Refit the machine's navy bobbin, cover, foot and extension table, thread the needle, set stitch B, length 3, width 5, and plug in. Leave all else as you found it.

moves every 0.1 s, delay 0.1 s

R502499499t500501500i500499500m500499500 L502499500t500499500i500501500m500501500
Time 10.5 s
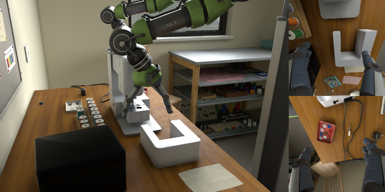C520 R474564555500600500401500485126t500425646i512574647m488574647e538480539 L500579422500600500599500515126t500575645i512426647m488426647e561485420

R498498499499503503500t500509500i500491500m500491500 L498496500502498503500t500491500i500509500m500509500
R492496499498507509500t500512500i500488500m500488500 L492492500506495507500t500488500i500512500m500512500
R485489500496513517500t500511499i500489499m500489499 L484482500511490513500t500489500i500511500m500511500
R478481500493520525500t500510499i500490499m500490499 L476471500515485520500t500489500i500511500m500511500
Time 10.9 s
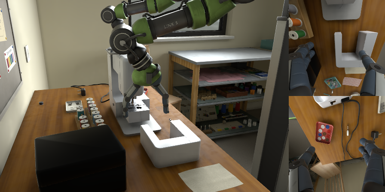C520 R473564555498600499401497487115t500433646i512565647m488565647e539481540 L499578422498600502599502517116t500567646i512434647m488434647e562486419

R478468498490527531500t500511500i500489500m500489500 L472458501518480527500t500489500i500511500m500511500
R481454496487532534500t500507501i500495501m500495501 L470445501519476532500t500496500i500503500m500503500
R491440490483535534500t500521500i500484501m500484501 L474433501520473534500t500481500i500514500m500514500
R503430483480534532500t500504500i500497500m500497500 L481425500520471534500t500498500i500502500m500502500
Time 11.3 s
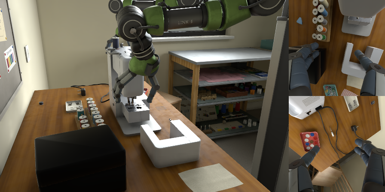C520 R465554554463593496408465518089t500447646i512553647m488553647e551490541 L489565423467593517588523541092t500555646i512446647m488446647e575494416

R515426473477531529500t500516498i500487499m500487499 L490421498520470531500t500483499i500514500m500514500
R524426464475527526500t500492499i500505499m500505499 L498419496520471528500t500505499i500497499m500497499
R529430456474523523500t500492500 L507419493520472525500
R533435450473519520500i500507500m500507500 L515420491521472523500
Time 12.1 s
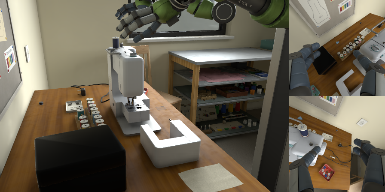C520 R477512529420559487456458579085t500448646i512551647m488551647e590504533 L490517419417554512531527591086t500552646i512449646m488449646e610505418

R539446445468508511500 L541433484520480514500
R538448448467507509500 L542437484519482512500
R535454457470506507500 L538446486516485510500
R529462467474505505500 L532458489513489508500
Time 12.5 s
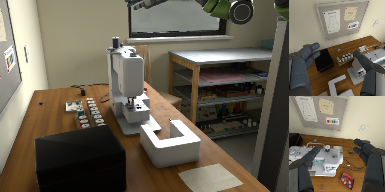C520 R489495512413543478467482593085t500448646i512551647m488551647e607505529 L502496413408540503508509599086t500552646i512449646m488449646e624505422

R520473478482503503500 L522472493508492506500
R511485488489501502500
R505493494 L505493499
R502498498
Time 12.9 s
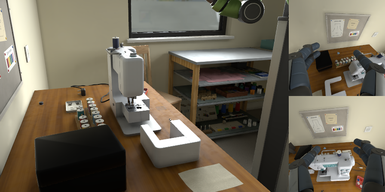C520 R495487505410535473471499596085t500448646i512551647m488551647e616504528 L508487411406535499499500600086t500552646i512449646m488449646e632504426

L501499500
hold
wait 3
R502499500 L502499500
hold
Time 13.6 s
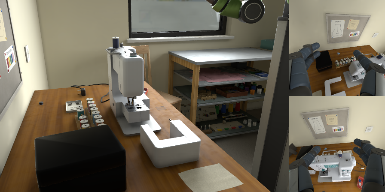C520 R495486505410534472471500596085t500448646i512551647m488551647e617504527 L509486411406534498498500600086t500552646i512449646m488449646e632504426

hold
L502499500
B500496502
B500489506
B500481510
B500473514
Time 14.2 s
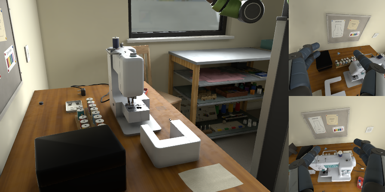C520 R494486505411535472470500595085t500448646i512551647m488551647e617504529 L509487411406534498497500600086t500552646i512449646m488449646e633504428

B500466517
B501460521
L501499503 B501454524
B501448527
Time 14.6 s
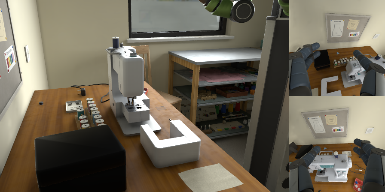C520 R490486513412534467465500594085t500448646i512551647m488551647e612504542 L510486421406534492492500600086t500552646i512449646m488449646e633504442

B501444529
B502440531
B502436533
B502433535
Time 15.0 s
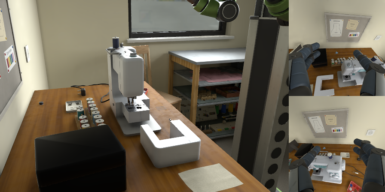C520 R483486524415534459457500590085t500448646i512551647m488551647e602504563 L511486434407534484483500599086t500552646i512449646m488449646e631504465

B502432536
R500500502 B502431536
B502431536
B502432535
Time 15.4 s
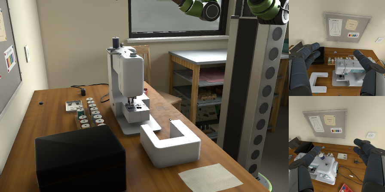C520 R473486538420534450447500585085t500448646i512551647m488551647e587504588 L511486451410534474473500596086t500552646i512449646m488449646e627504494

B502434535
B501436534
B501439532
B501443529
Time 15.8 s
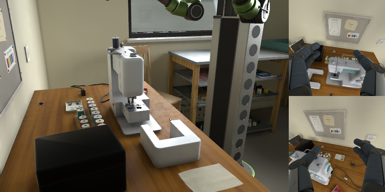C520 R462486549426534442439500579085t500448646i512551647m488551647e571504611 L508486466413534465463500593086t500552646i512449646m488449646e620504521

B501448527
B501453524
B501459521
B501466518
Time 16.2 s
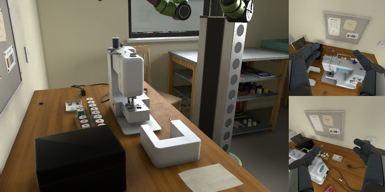C520 R453486557431534437433500574085t500448646i512551647m488551647e556504628 L505486478416534459456500590086t500552646i512449646m488449646e612504542

B500473515
B500480511
B500488506
hold
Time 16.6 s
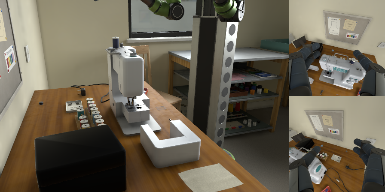C520 R448487560433534434430500571085t500448646i512551647m488551647e547504636 L504486484417534455452500588086t500552646i512449646m488449646e607504554

hold
hold
R502500500 L502501500
R500504502e500505500 L500504502e500505500
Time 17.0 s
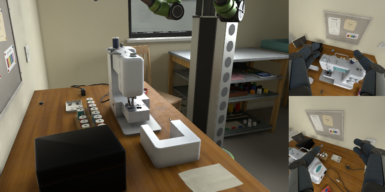C520 R448486560433534434430500571085t500448646i512551647m488551647e546504637 L504486483417534455452500588086t500552646i512449646m488449646e606504554

R500510502e500510500 L500509503e500510500
R500516502e499517500 L500515502e500517500
R501522501e500522500 L501522501e500522500
R501528500e501526500 L501528500e501526501
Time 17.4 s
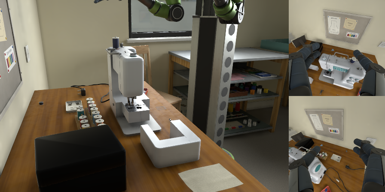C520 R448489560433534434430500571085t500448646i512551647m488551647e546506637 L504489484417534455452500588086t500552646i512449646m488449646e606506555

R501533500e502528501 L501533500e501528502
R501533500e502529501 L501533500e501529502
R501531501e501529501 L501531501e501529501
R501529501e501529500 L501529501e500529501
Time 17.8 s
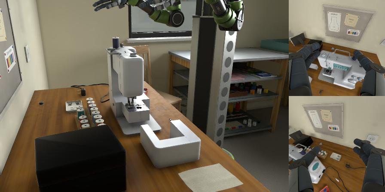C520 R448498560433534434430500571085t500448646i512551647m488551647e547515637 L504498483417534455452500588086t500552646i512449646m488449646e607515555

R501529501e500529500 L501529501e500529500
R501528501e500529500 L501528500e500529500
R501528501e500529500 L501528500e500529500
R501527501e500529500 L501527500e500529500
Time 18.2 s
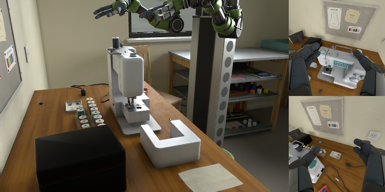C520 R448508560433534434430500571085t500448646i512551647m488551647e547524637 L504508484417534455452500588086t500552646i512449646m488449646e607524555

R501528500e500529500 L501528501e500529500
R501528500e500529500 L501527501e500529500
R501528500e500529500 L501528501e500529500
R501529501e500529500 L501529501e500529500
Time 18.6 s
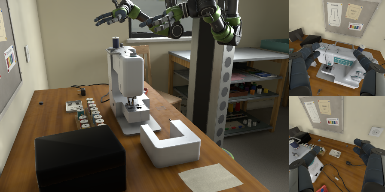C520 R448517560433534434430500571085t500448646i512551647m488551647e547532637 L504517483417534455452500588086t500552646i512449646m488449646e607533555

R501529501e500529500 L501529501e500529500
R501529501e500529500 L501529501e500529500
R501528501e500529500 L501528500e500529500
R501528501e500529500 L501528500e500529500
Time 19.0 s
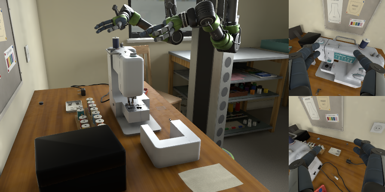C520 R448527560433534434430500571085t500448646i512551647m488551647e547541637 L504527484417534455452500588086t500552646i512449646m488449646e607542555

R501528501e500529500 L501528500e500529500
R501528501e499529500 L501528501e500529500
R501527500e499529500 L501527501e500529500
R501526500e499529500 L501526501e499529499
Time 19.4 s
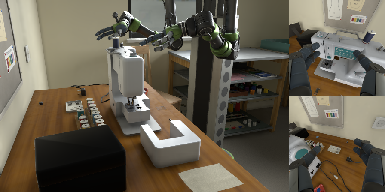C520 R448535560433534434430500571085t500448646i512551647m488551647e547550637 L504535483417534455452500588086t500552646i512449646m488449646e607551555

R501523500e497529499 L501523501e498529498
R501518501e497526499 L501518500e498526497
R500512501e497518499 L501512500e498518498
hold
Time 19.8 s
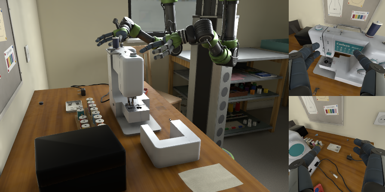C520 R448543560433535434430500571085t500448646i512551647m488551647e546559637 L504543483417534455452500588086t500552646i512449646m488449646e607559555

hold
hold
hold
R499501497502497505500
R497502493504493512500 L500500501
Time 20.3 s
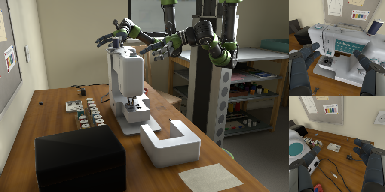C520 R448544560433534434430500571085t500448646i512551647m488551647e546562637 L504544483417534455452500588086t500552646i512449646m488449646e606562554

R495503487507487521500
R494504482509482528500
R496505478510477534500
R499505474509473538500
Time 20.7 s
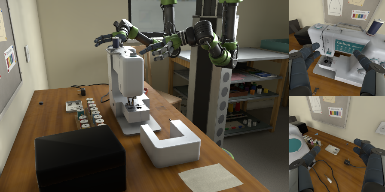C520 R447545557435527429424483563085t500448646i512551647m488551647e543562636 L504544483417534455452500588086t500552646i512449646m488449646e606562554

R504506473508470540500
R508507473507467540500
R514508475505465539500
R518508477504464538500
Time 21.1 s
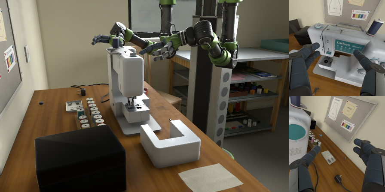C520 R447546548451511413424446536085t500448646i512551647m488551647e535563633 L504544483417534455452500588086t500552646i512449646m488449646e606562554

R522509481502463536500
R525509485500462535500
R526509490498462532500
R526509494497463529500
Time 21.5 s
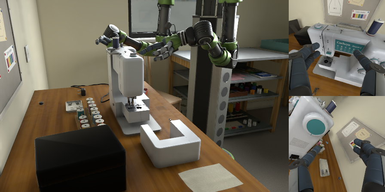C520 R453549541486501401443418507085t500448646i512551647m488551647e526563629 L504544483417534455452500588086t500552646i512449646m488449646e606562554

R523508498497468524500
R519506501497475518500
R513504502498484511500
hold
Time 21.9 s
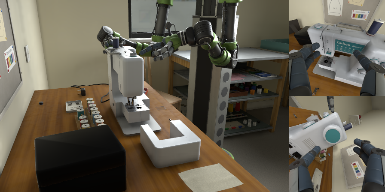C520 R461552540521499402468405494085t500448646i512551647m488551647e519562626 L504544483417534455452500588086t500552646i512449646m488449646e606562554

hold
hold
hold
hold
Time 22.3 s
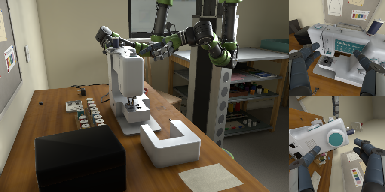C520 R463552540529500404473404492085t500448646i512551647m488551647e518562625 L504544483417534455452500588086t500552646i512449646m488449646e606562554

hold
R504500491t500502500i500499500m500499500
R507500482t500507500i500495500m500495500
R510501473t500502500i500498500m500498500
R511501469t500499500i500501500m500501500
R512502468500499501500i500502500m500502500
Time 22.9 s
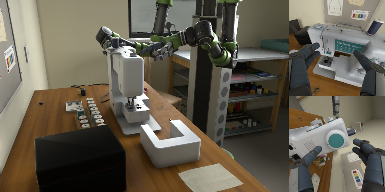C520 R464552536529500404473404492078t500452646i512548647m488548647e517562624 L504544484417534455452500588086t500552646i512449646m488449646e606562554

R511501470
R508501478
hold
hold
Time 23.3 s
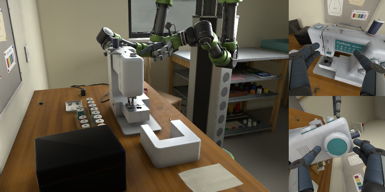C520 R467553526530500404474404492083t500450646i512549647m488549647e516561622 L504544483417534455452500588086t500552646i512449646m488449646e606562554

hold
hold
Rt500503500i500496500m500496500
R501499501499501503500t500511500i500488500m500488500
R501499501494501520500t500501500i500499500m500499500
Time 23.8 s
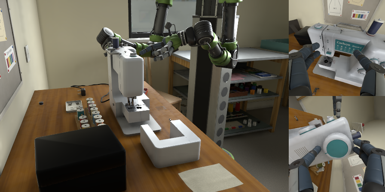C520 R468553525529500404474404492082t500450646i512549647m488549647e516561622 L504544483417534455452500588086t500552646i512449646m488449646e606562554

R501499501487501541500t500507500i500495500m500495500
R502499501482500558500i500495500m500495500
R502499501479500566500t500504500i500495500m500495500
R501499501479500569500t500501500i500499500m500499500
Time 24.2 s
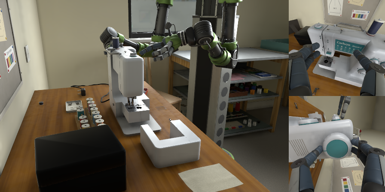C520 R468553525529500404506400502067t500457646i512542647m488542647e521562624 L504544483417534455452500588086t500552646i512449646m488449646e606562554

R501500501479501570500t500507499i500495499m500496499
R501500501479501569500t500514498i500491499m500491499
R501500501479501566500t500518497i500488499m500488499
R501500502484501551500m500488499
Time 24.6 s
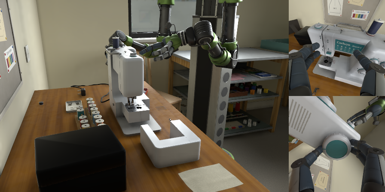C520 R468553525530500405571433522065t500458646i512540647m488540647e531563631 L504544483417534455452500588086t500552646i512449646m488449646e606562554

Rt500516498m500489499
Rt500507500i500496500m500496500
R501500502498501505500t500499500i500501500m500501500
Rt500498500i500502500m500502500
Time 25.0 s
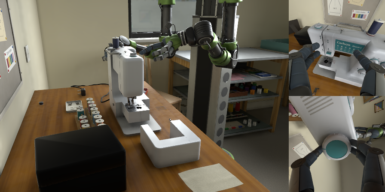C520 R468553525529501404592473528064t500458646i512539647m488540647e536563635 L504544483417534455452500588086t500552646i512449646m488449646e606562554

Rt500497500i500503500m500504500
R500499501t500497500i500504500m500504500
Rt500493500i500508500m500507500
Rt500495500
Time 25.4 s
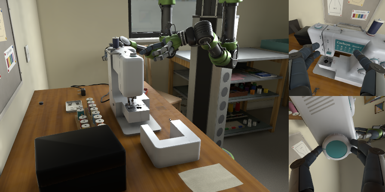C520 R468553525529500404593474528071t500455646i512542647m488543647e536563635 L504544483417534455452500588086t500552646i512449646m488449646e606562554

Rt500497500
hold
R501499500500500499500
R501499500505500484500
R501499500511500464500
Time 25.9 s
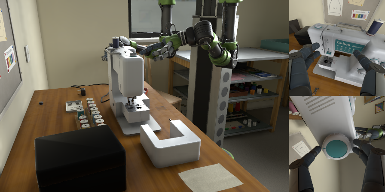C520 R468553525529500404592474528081t500450646i512549647m488548647e536563635 L504544483417534455452500588086t500552646i512449646m488449646e606562554

R501499501517500446500
R500500501520501436500
R499500501522501432500
R499500501523501430500
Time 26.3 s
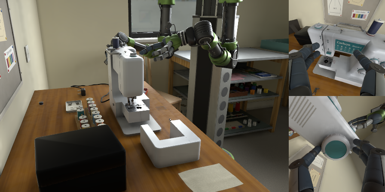C520 R468553525529499404570432522081t500450646i512549647m488548647e532563632 L504544483417534455452500588086t500552646i512449646m488449646e606562554

R499500501523500430500
R500500501523499430500
R500500501518499445500
R501499501512499466500
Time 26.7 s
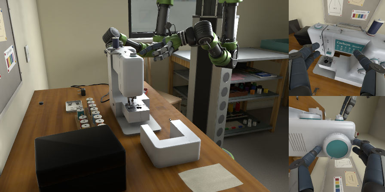C520 R468553525528499404503400502081t500450646i512549647m488548647e521562625 L504544483417534455452500588086t500552646i512449646m488449646e606562554

hold
Rt500501500i500499500m500499500
R501499501t500510500i500490500m500490500
Rt500503500i500498500m500498500
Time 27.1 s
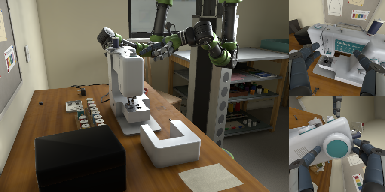C520 R468553525528500404474404492081t500450646i512549647m488548647e517561622 L504544483417534455452500588086t500552646i512449646m488449646e606562555

hold
Rt500505500i500495500m500495500
Rt500505500i500495500m500495500
hold
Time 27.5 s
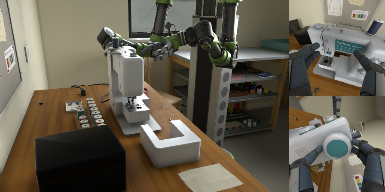C520 R468553525528500404474404492069t500457646i512543647m488542647e517561622 L504544483417534455452500588086t500552646i512449646m488449646e606562554

Ri500499500m500499500
Rt500508499i500494499m500494499
Rt500515498i500489499m500489499
Rt500517497i500487498m500486498
R501499501495500515500
R501499501489500535500t500518497i500485498m500485498
R501499501483500554500
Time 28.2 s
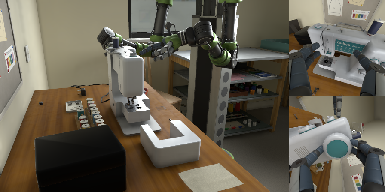C520 R468553525528500404480402494063t500460645i512541646m488540646e517561622 L504544483417534455452500588086t500552646i512449646m488449646e606562554

R501499501480500565500
R501499501479500569500
R501499501478500571500
R502499501479500570500
